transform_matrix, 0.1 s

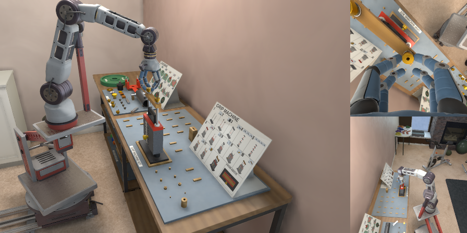R 684 313 360, 0 0 -100, -93 -36 0, 24, tips 18 -21 147, 18 19 147, -18 16 147, -18 -16 147. Base. Camera 1613 -484 798, -61 65 -44, 72 70 4
matrix: 0.356 -0.935 -0.002 0.684 -0.935 -0.356 -0.001 0.313 0.001 0.002 -1.000 0.360; gripper: 0.024; thumb: 0.018 -0.021 0.147; index: 0.018 0.019 0.147; middle: -0.018 0.016 0.147; ring: -0.018 -0.016 0.147
base: 0.000 0.000 0.000

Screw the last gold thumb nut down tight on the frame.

matrix: 0.354 -0.935 -0.001 0.685 -0.935 -0.354 -0.001 0.313 0.000 0.001 -1.000 0.360; gripper: 0.006; thumb: 0.018 -0.009 0.143; index: 0.018 0.004 0.141; middle: -0.018 0.004 0.141; ring: -0.018 -0.005 0.141
